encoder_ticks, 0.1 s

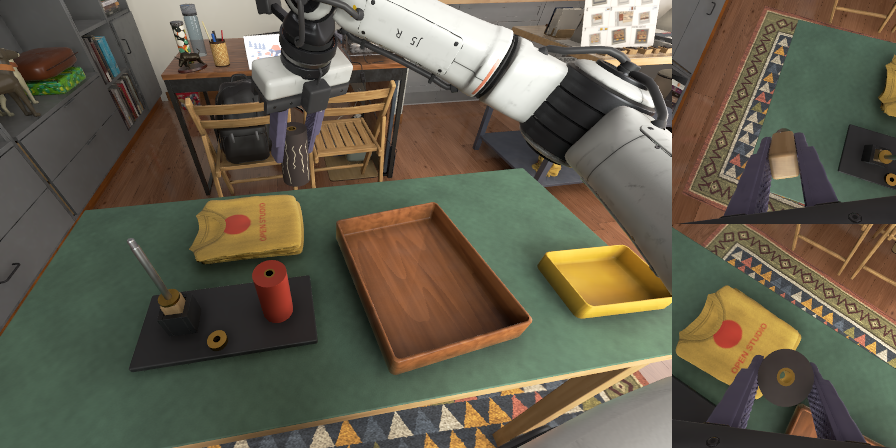R joints 93 28 -72 79 -105 91 36, 619 -137 202, 37 9 -92, 22 -97 0, 49. L joints 144 60 -116 109 -78 89 58, 470 321 291, 38 7 -92, 22 -97 2, 25. Torso joints 298. Base. Head -22 43. Camera 147 -31 471, 68 -27 -69, -37 -93 0
3103,2366,1230,2951,855,3089,2462,49,3687,2731,724,3290,1158,3064,2702,25,298,0,0,2048,1801,2541

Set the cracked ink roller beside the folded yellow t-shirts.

3072,2394,1214,2926,821,3052,2469,39,3688,2731,724,3291,1158,3065,2703,0,298,0,0,2048,1802,2541
